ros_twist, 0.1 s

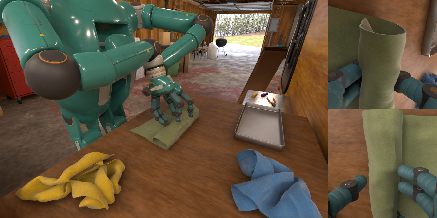R 396 -38 860, 37 0 -93, -93 -1 -37, 40, tips 0 -29 146, 12 28 147, -12 29 146. L 415 77 831, 70 0 -71, 71 1 70, 3, tips 0 9 143, 12 -9 145, -12 -13 146. Base. Camera 655 -511 1138, -47 78 -41, 85 53 3

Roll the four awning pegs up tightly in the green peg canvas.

right_twist: {linear: {x: 0.004, y: -0.001, z: -0.035}, angular: {x: 0.03, y: -0.29, z: 0.01}}
right_gripper: {position: 0.040}
right_thumb: {thumb_x: 0.000, thumb_y: 0.000, thumb_z: 0.000}
right_index: {index_x: 0.000, index_y: 0.000, index_z: 0.000}
right_middle: {middle_x: 0.000, middle_y: 0.000, middle_z: 0.000}
left_twist: {linear: {x: 0.000, y: 0.000, z: 0.000}, angular: {x: 0.00, y: 0.00, z: 0.00}}
left_gripper: {position: 0.000}
left_thumb: {thumb_x: 0.000, thumb_y: 0.000, thumb_z: 0.000}
left_index: {index_x: 0.000, index_y: 0.000, index_z: 0.000}
left_middle: {middle_x: 0.000, middle_y: 0.000, middle_z: 0.000}
cmd_vel: {linear: {x: 0.000, y: 0.000}, angular: {z: 0.00}}
